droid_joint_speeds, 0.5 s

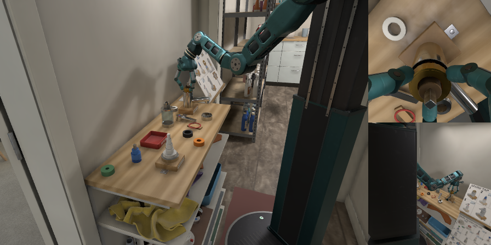R joints 79 36 78 29 -86 136, 234 -510 1034, 0 0 -100, -87 49 0, 42, tips 0 -29 152, 26 15 152, -25 15 152. Torso joints 811. Base. Camera 756 523 1381, -39 -82 -43, -90 44 -3

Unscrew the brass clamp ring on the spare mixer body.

[0.02, 0.58, -1.16, 0.23, -0.81, -1.97, 0.81, 0.000, -0.001, 0.002, 0.000, 0.000, 0.000, 0.000, 0.000, 0.000, 0.000, 0.000, 0.000, 0.000]
